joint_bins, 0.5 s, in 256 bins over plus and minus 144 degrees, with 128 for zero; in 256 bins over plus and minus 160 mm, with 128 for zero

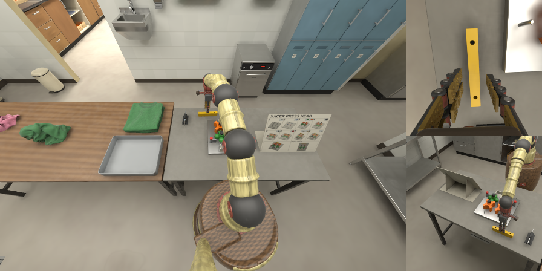R joints 13 56 17 47 1 60 97, 804 -181 886, -1 1 -100, -94 35 2, 42. Torso joints 260. Base. Camera 49 161 1739, 51 -20 -84, -37 -93 0

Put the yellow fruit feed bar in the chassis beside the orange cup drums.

128 129 128 127 128 128 128 81 128 128 128 128
